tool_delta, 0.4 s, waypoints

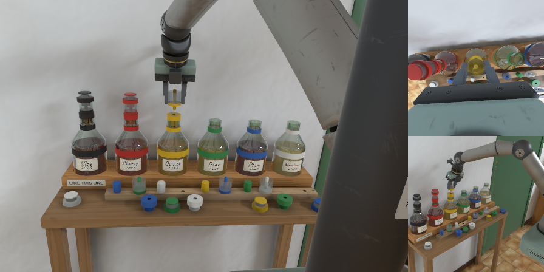R -75 215 868, -3 94 34, 100 -1 10, 37. Base. Camera 1228, 2 35 94, 100 -6 0

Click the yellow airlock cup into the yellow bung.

R502499502500500500492 B500500500
